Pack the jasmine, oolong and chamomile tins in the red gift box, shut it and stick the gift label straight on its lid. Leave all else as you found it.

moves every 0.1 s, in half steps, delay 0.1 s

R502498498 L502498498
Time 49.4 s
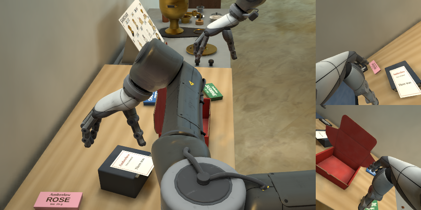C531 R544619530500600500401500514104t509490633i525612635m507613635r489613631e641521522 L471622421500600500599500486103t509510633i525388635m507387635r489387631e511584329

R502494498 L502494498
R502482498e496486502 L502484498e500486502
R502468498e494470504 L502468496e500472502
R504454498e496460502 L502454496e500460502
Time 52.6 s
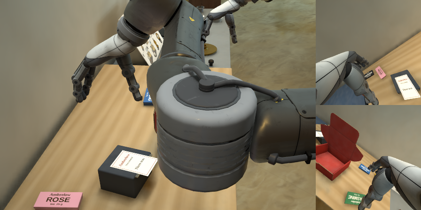C531 R550619559497600492400497501104t509490633i525612635m507613635r489613631e648522543 L471591421500600500599500486103t509510633i525388635m507387635r489387631e511553329

R497602528508476498500
R495600520510478498500
R494596514510480498500
R496586510510484498500
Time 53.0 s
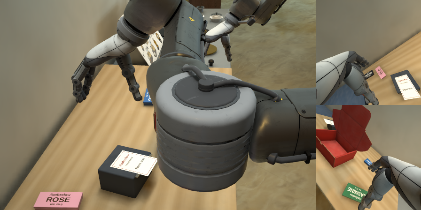C531 R549638565499600495401498486104t509490633i525612635m507613635r489613631e636533549 L470591421500600500599500486103t509510633i525388635m507387635r489387631e511553329

R498576506508488498500
R500556502506494500500
R502536500
R502518496
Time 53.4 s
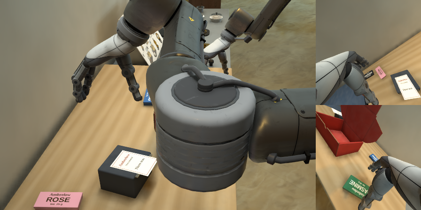C531 R547656567500600500403500476104t509490633i525612635m507613635r489613631e627542552 L470591421500600500599500486103t509510633i525388635m507387635r489387631e511553329

hold
hold
hold
hold
hold
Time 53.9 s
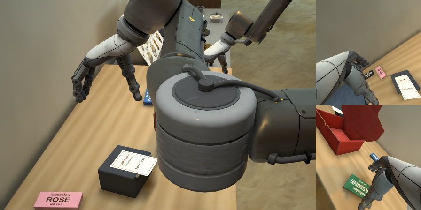C531 R547658567500600500403500476104t509490633i525612635m507613635r489613631e627544552 L471591421500600500599500486103t509510633i525388635m507387635r489387631e511553329

hold
R504494496
hold
hold
hold
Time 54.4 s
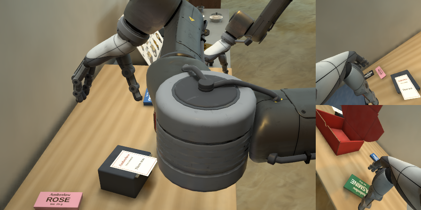C531 R548657567500600500403500476104t509490633i525612635m507613635r489613631e627543552 L471591421500600500599500486103t509510633i525388635m507387635r489387631e511553329

R502514498t500502501i500498501m500497500r500497500
R504532498t501506501i500494501m500494500r500494500
R504552498t501509500i500491500m500491500r500491500
R504562498t502510500i500492499m500490500r500490500e470546505
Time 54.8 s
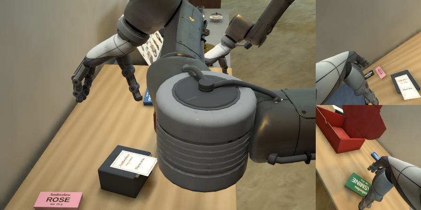C531 R548661567500600500403500476100t509493634i525608636m506610635r489610631e626546552 L471591421500600500599500486103t509510633i525388635m507387635r489387631e511553329

R502554498500500500500t502510500m500489500r500490500e470540503
R500534498t502510500i500495499m500489500r500489500e482530501
R504516496t502510500i500493500m500489500r500489500e492522502
Rt502511500i500490500m500489500r500489500e498508500
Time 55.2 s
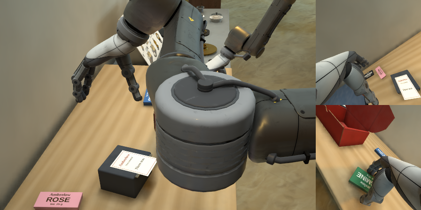C531 R548673567500600499403500476072t512507634i525598635m506594635r489595631e622554553 L470592421500600500599500486103t509510633i525388635m507387635r489387631e511553329

Rt502511500i500490500m500489500r500490500
Rt502510500i500489500m500489500r500489500
Rt500499500i500489500m500497500r500489500
Rt500498500i500489500m500501499r500501500
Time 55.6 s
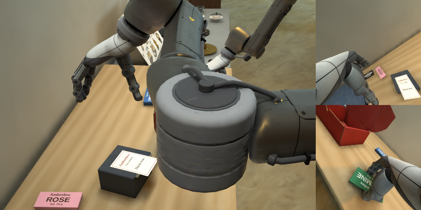C531 R548673567500600500403500476053t513516634i525586635m506584636r489584632e622554553 L471591421500600500599500486103t509510633i525388635m507387635r489387631e511553329

R502494498t500504500i500501500m500498499r500499499 L502498496t500498501i500502501m500502500r500502500
R502484498t501514499i500500499m500496500r500498499 L496498488504502490500t501495501i500505501m500505500r500505500
R500468496t502522497i499497499m500494499r500498500 L489498478509506480500t501492500i500508500m500508500r500508500
R498446486t502520497i499493499m500494499r500498500 L477500461515512468500t502491500i500508499m500510500r500510500
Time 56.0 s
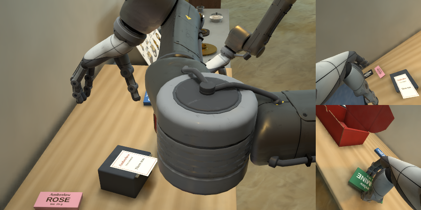C531 R548671567500600500403500476052t513515634i525583635m506583636r489582631e622553553 L470591420505600502599495485097t509506634i525393637m506391635r489390631e511554328

R493428474500502500500t502519497i499491499m500492498 L470498449523518459500t502490500m500511500r500511500
R487418458500506500500t501518497r500496499 L468496439529524457500t502490500i500506499m500511500r500511500
R482418443500510500500t501518497 L470492439533528461500t502490500i500508500m500511500r500510500
R484432445500510500500t501518497 L478492449533524473500t502489500i500510500m500511500r500510500
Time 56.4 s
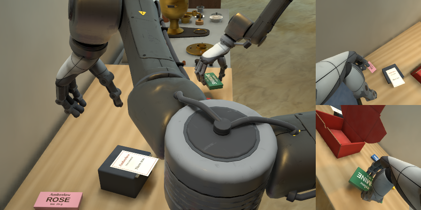C531 R546658562500600500402500478051t513516634i524583635m506583635r489583632e627543552 L465591411531594513592474470077t511495634i525400635m506403635r489403631e513557318

R487450454498508500500t501519497 L485492460526518485500t501496500i500510500m500505500r500505500
R487460458498506500500t501519497r500497500 L489494466522518489500t501496500i500505500m500505500r500505500
R485458456498508500500t501519497 L489494464524520491500t500497500i500505500r500504500
R478450435500510500500t501519497 L488494450532524495500t500501500i500501500m500501500r500503500
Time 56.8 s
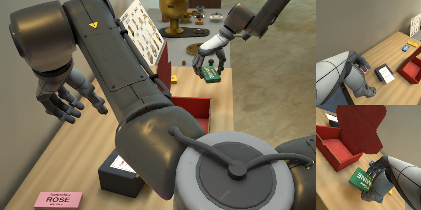C531 R542645551500600500401500486051t513516634i524583635m506583635r488583631e631536550 L462589402550582526579469447057t513486634i525412635m506413635r489413631e515562311

R473446415500512498500t501519497 L484492433538532501500t500491500i500506500m500503500
R469456401500514498500t501519497i500492499 L486492428538536511500t500499500i500501500m500501500
R467472403500514500500t501519497 L490496430533538521500t500493500i500504500m500503500
R465486405500514500500t501519497 L496502436525538531500t500502500i500499500m500499500
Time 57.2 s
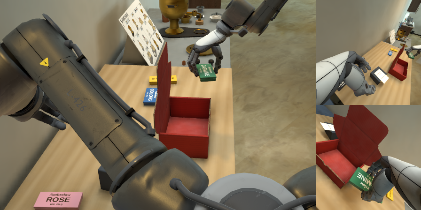C531 R535635533501600500400501496051t513516634i525583635m506583635r488583632e632533550 L458588388554577535564489424049t513481634i525416635m506416635r489415631e518569306

R465494403498514500500t501519497 L500506440517538539500m500499500e511514482
R465512401498514502500t501519497 L502506444505540544500e508502486
R467530401500514502500t501519497 L504506448497540548500e504492488
R469540407500512500500t501519497 L505508456486538550500
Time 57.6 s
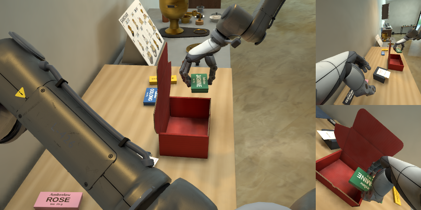C531 R528636512500600500400500507051t513516634i525583635m506583635r488583632e620538551 L457590376539588528538513408051t513483634i525416635m506415635r489415631e521572301

R471538417500510500500t501519497e400546491 L505506462480534549500
R480528439500508500500t501519497 L507504472477530543500
R489516462t501519497 L505500476477526535500
R499506482500502500500t501519497 L504496484483518525500
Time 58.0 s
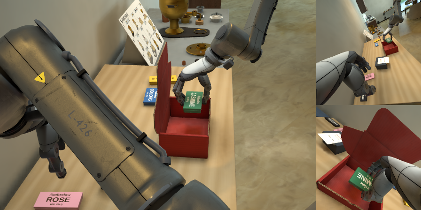C531 R522644497501600500401501514051t513516634i525583635m507583635r488583632e601547550 L457592368511599508511507401051t513483634i525416635m506415635r489415631e523570296

R500500494t501519497 L504496490487510518500
Rt501519497
Rt501519497 L502498498498502502500
Rt501519497
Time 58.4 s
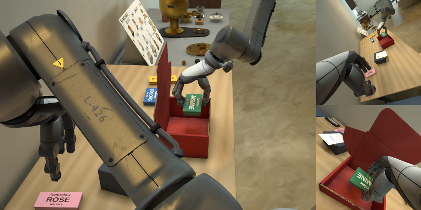C531 R521644496501600500401501515051t513516634i525583635m507583635r488583632e598549549 L456592366500600500504500400051t513483634i525416635m506415635r489415631e523568295

Rt501519497
Rt501519497
Rt501519497
Rt501519497 L504496498
R504498500t501519497 L506496498
Rt501519497
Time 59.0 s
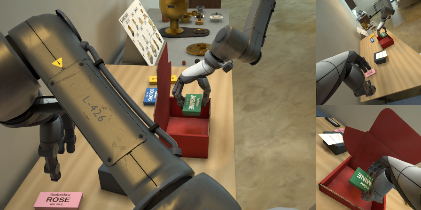C531 R521644496501600500401501515051t513516634i525583635m507583635r488583632e598549549 L456592366500600500503500400051t513483634i525416635m506415635r489415631e523568295

Rt501519497 L504498498
Rt501519497
Rt501519497
R500504498t501519497
R498516498t501519497
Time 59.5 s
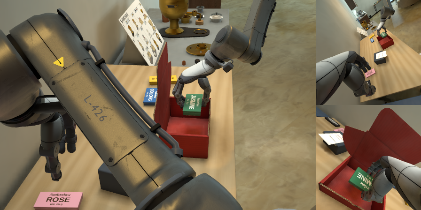C531 R522644496501600500401501515051t513516634i525583635m507583635r488583632e598549549 L457591366500600500503500400051t513483634i525416635m506415635r489415631e523568295

R494534500t501519497
R492558502500502502500t501519497r501496499
R490572500t501519497
R490576498t501519497e466552489
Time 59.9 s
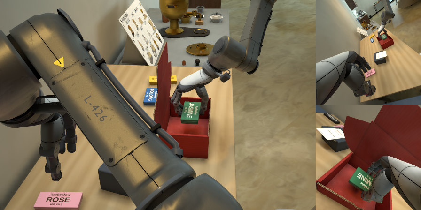C531 R520654496500600500401500516051t513516634i525583635m507583635r489583631e595554549 L457591365500600500503500400051t513483634i525416635m506415635r489415631e523568295

R494570498t501519497r500497499
R498560500t501519497
R502546500t502519498
R502526500t502519498
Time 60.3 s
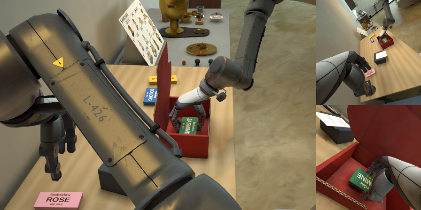C531 R518669496500600500401500516051t513516634i525583635m507583635r489583631e590565547 L457591366500600500503500400051t513483634i525416635m506415635r489415631e523568295

R500512498t502519497
Rt502519497r500498500
Rt502519497i499492499
Rt502519497
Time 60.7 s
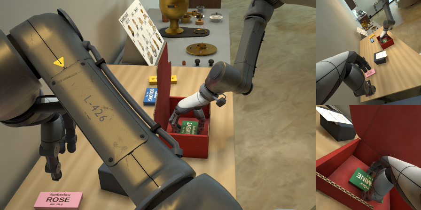C531 R518672496500600500401500516051t513516634i525583635m507583635r489583631e590569546 L457591366500600500503500400051t513483634i525416635m506415635r489415631e523568295

Rt502519497
Rt501510499i500495500m500495499r500498500
Rt500501500i500499500m500499500r500499500
Rt500499500i500501500m500501500r500501500
hold
Rt500501500i500501500m500501500r500502500
Rt500499500i500501500m500501500r500502500
Rt499496500i500504500m500505500r500505500
Rt499494500i500507500m500507500r500507500
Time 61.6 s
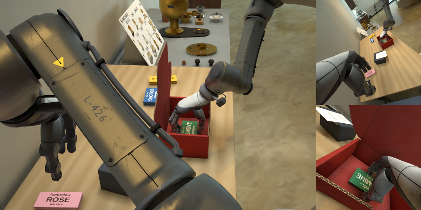C531 R518672496500600500401500516055t512513634i525585636m507585636r489585631e590569546 L457591366500600500503500400051t513483634i525416635m506415635r489415631e523568295

Rt500497500
hold
Rt500501500
hold
R502490500t500501500
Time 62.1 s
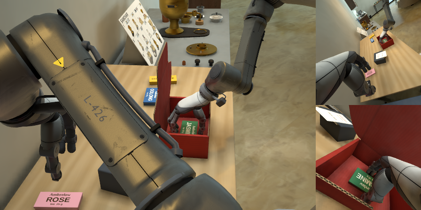C531 R518672496500600500401500516066t512509634i525591636m507591635r489592631e590568546 L457591366500600500503500400051t513483634i525416635m506415635r489415631e523568295

R504472500
R506450498
R506430498e508448506
R510418502
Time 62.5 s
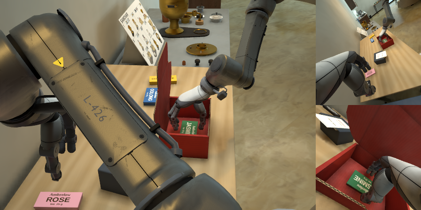C531 R519665496500600500401500516065t512510634i525591636m507591636r489592631e591565547 L457591366500600500503500400051t513483634i525416635m506415635r489415631e523568295

R520416513
R527422525
R531432537
R529450541
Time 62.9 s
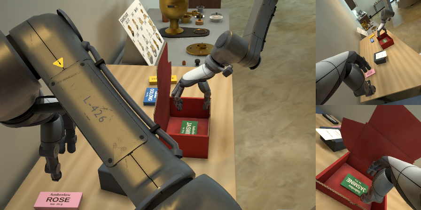C531 R522649499500600500401500516065t512510634i525592636m507591636r489592631e600551550 L457591365500600500503500400051t513483634i525416635m506415635r489415631e523568295

R523470539
R515486528
R508494512
R502498502502502500500
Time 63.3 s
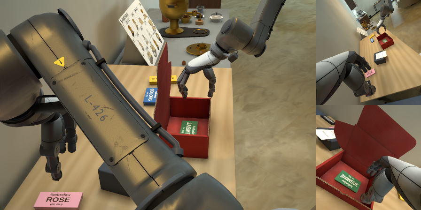C531 R527642508500600500401500516065t512510634i525592636m507591636r489592631e610544551 L457591366500600500503500400051t513483634i525416635m506415635r489415631e523568295

hold
hold
R510500512498498500500t499497500i500504500m500504500r500504500
R519500533t499493500i500507500m500507500r500508500
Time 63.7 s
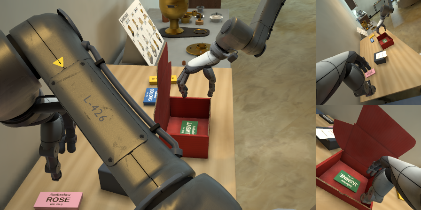C531 R527642508500600500401500516065t512510634i525592636m507592636r489592631e611544551 L457591366500600500503500400051t513483634i525416635m506415635r489415631e523568295

R530502559496498500500t498490500i500510500m500510500r500510500
R538504579494498502500t498489500i500510500m500511500r500511500
R539506591494498502500t498489500i500511500m500511500r500510500
R531508591494498500500t499490499m500511500r500509500
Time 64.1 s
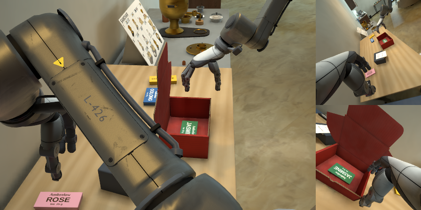C531 R532643519499600497401500515086t510500634i525602636m507602636r489603631e621541552 L457591366500600500503500400051t513483634i525416635m506415635r489415631e523568295

R507510584492498500500i500506499r500507500
R484512576492498502500
R472514571494498502500
R464516567494498502500
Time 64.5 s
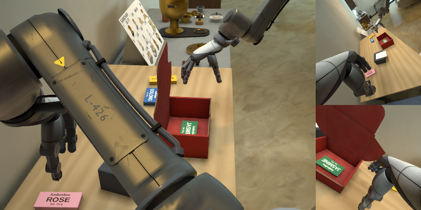C531 R533646540499600491401500513104t509490633i525612635m507613636r489613632e626539551 L457591366500600500503500400051t513483634i525416635m506415635r489415631e523568295

R450518558494498502500
R432518550494500502500
R413520543494500502500
R401520539494498502500e392540489
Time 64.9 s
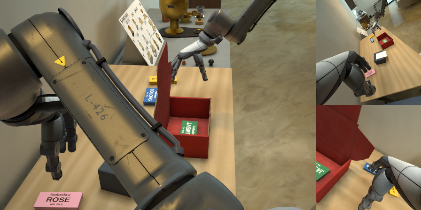C531 R520650552499599485401500511104t509490633i525612635m507613636r489613632e616544552 L457591366500600500503500400051t513483634i525416635m506415635r489415631e523568295

R397520537494498502500e392552483
R403520535496498500500
R415520529496498500500
R425514524496500502500
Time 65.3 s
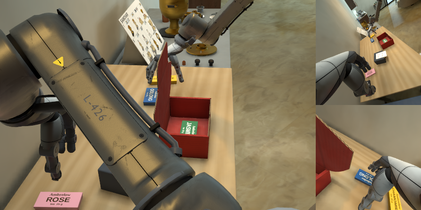C531 R498655561499598480400501509104t509490633i525612635m507613636r489613632e593553548 L457591366500600500503500400051t513483634i525416635m506415635r489415631e523568295

R445510516
R468506509500500502500
R488502504
hold
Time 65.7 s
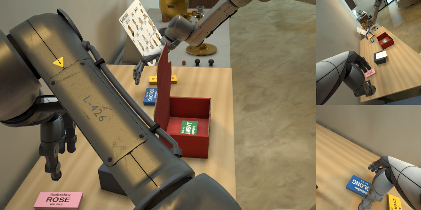C531 R487658564499597477400501508104t509490633i525612635m507613636r489613632e580562543 L457591366500600500503500400051t513483634i525416635m506415635r489415631e523568294

hold
hold
R500512500t501504501i500496501m500498500r500498500
R496528504t501507501i500492501m500495500r500495500
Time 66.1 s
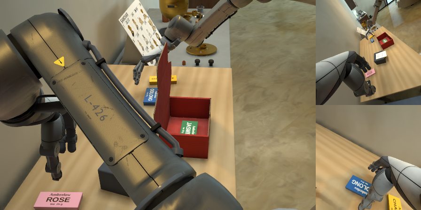C531 R487658564498597478400500508104t509490633i525612635m507613636r489613632e580563542 L457591366500600500503500400051t513483634i525416635m506415635r489415631e523568294

R494548506t502510501i500490501m500491500r500492500
R496558506t502510500i500490500m500490500r500490500
R500552502502502502500t502510500i500490500m500489500r500489500
R502534500502502502500t502509500i500490500m500489500r500489500
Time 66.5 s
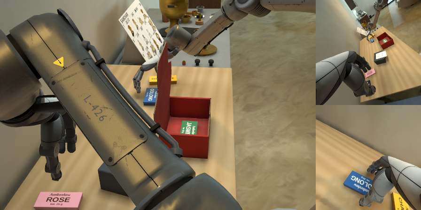C531 R486668566499597477400501508086t510501634i525601636m507604636r489605632e576574539 L457591366500600500503500400051t513483634i525416635m506415635r489415631e523568294

R504514498t502510500i500490500m500489500r500490500
Rt502510500i500490500m500489500r500490500
Rt502510500i500490500m500489500r500489500
Rt502510500i500490500m500489500r500489500
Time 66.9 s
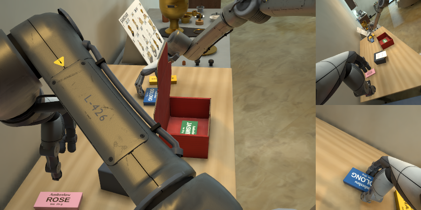C531 R486673566498597478400500509057t513514634i525586636m507588636r489589632e576579537 L457591366500600500503500400051t513483634i525416635m506415635r489415631e523568294

Rt500497500i500500499m500490500r500489500
Rt500503499i500497499m500500499r500499500
Rt501512499i499495499m500501499r500499499
Rt502522497i499491499m500501499r500499499
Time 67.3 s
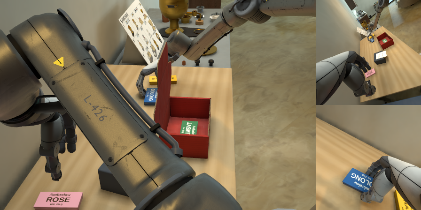C531 R486673566498597478400500509054t512512634i525583635m507581636r489581632e576579537 L457591366500600500503500400051t513483634i525416635m506415635r489415631e523568294

R502496496t501519498m500497499r500498500
Rt501519497i499488498m500494499r500498500
Rt501518497
Rt501518497
R504496496t501518497
Rt501518497
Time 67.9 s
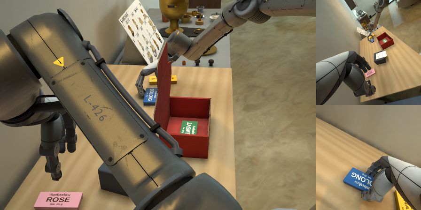C531 R486673566498597478400500509051t513516634i525583635m507583635r489584632e576579537 L457591366500600500503500400051t513483634i525416635m506415635r489415631e523568294

R502488496t501518497
R502476496t501519497
R508458500t501518497
R516438504t501518497
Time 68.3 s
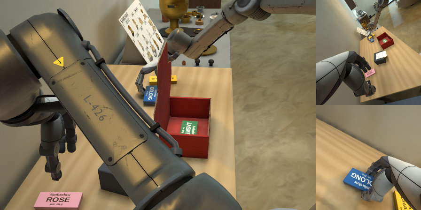C531 R486670566498598478400500509051t513516634i525583635m507583635r489584632e576576538 L457591366500600500503500400051t513483634i525416635m506415635r489415631e523568294

R532426513t501518497
R549422520t501518497
R567430518498502500500t501518497
R582444507t501518497
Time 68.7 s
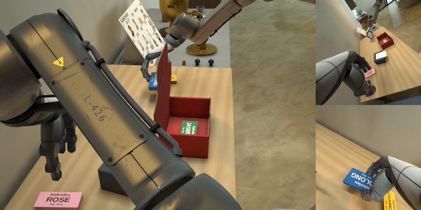C531 R494655569497598478400499509051t513516634i525583635m507583635r489584632e584562544 L457591366500600500503500400051t513483634i525416635m506415635r489415631e523568294

R590456497t501518497
R592462489t501518497
R589470479500502498500t501518497
R581478465t501518497
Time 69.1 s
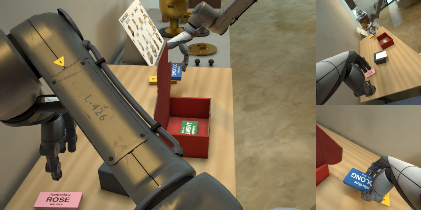C531 R512646569497598478401499511051t513516634i525583635m507583635r489583632e602549550 L457591366500600500503500400051t513483634i525416635m506415635r489415631e523568295

R572486448498502500500t501518497
R562492434t501518497
R550496422t501518497
R537498413t501518497
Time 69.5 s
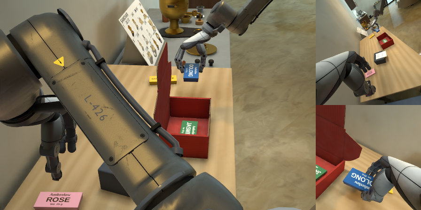C531 R527644557497598478401499512051t513516634i525583635m507583635r489583632e619541552 L457591366500600500503500400051t513483634i525416635m506415635r489415631e523568295

R519498403498502498500t501518497
R501498392t501518497
R490500386500502500500t501518497
R482502381t501518497
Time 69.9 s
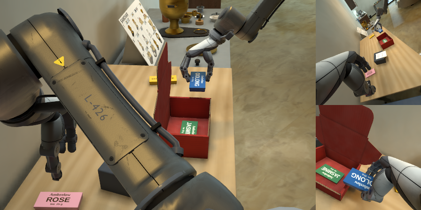C531 R529644536497598478401500514051t513516634i525583635m507583635r489583632e625540552 L457591366500600500503500400051t513483634i525416635m506415635r489415631e523568295

R478498381498500500500t501518497
R478496381498500500500t501518497
R479498389t501518497
R481498401500502500500t501518497
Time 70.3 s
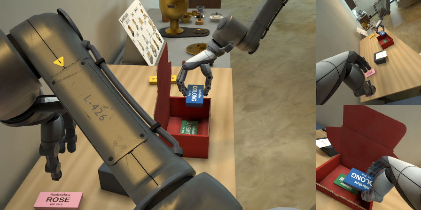C531 R524644511497597478401500515051t513516634i525583635m507583635r489583632e618545552 L457591366500600500503500400051t513483634i525416635m506415635r489415631e523568295

R486496424t501518497
R492496448t501518497m499496499
R497498470t501518497
Rt501518497
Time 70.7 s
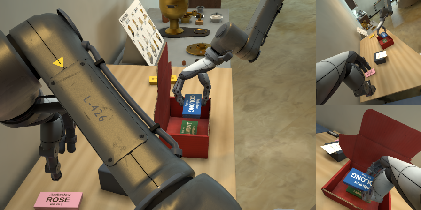C531 R521644496497598478401500516051t513516634i525583635m506583635r489583632e610551552 L457591366500600500503500400051t513483634i525416635m506415635r489415631e523568295

Rt500518497i500488498
Rt500518497
Rt500518497
Rt500518497
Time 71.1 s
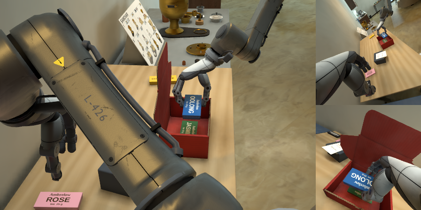C531 R521644496497597478401500515051t513516634i526582635m506583635r489583632e609552552 L457591366500600500503500400051t513483634i525416635m506415635r489415631e523568295

Rt500518497
R500500498t500518497
Rt500518497
R500498500t500518497
Rt500518497
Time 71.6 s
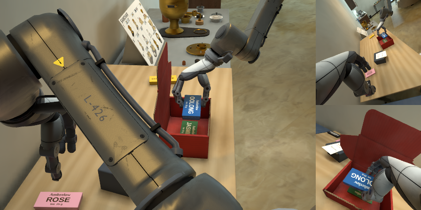C531 R521644495497597478401500515051t513516634i526582635m506583635r489583632e609552552 L457591366500600500503500400051t513483634i525416635m506415635r489415631e523568295

Rt500518497
R502500498t500518497r500497499
R502508500500502502500t500518497
R500520502t500518497i498488498
R498538506500504500500t500518497m501496499r500498500
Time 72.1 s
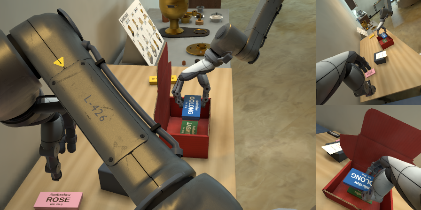C531 R521645496496597478401500516051t513516634i526582635m506583635r489583631e609553552 L457591366500600500503500400051t513483634i525416635m506415635r489415631e523568295

R496556510500506500500t500518497
R496564510500506502500t500518497
R496564510500504502500t500518497
R498556508t500518497
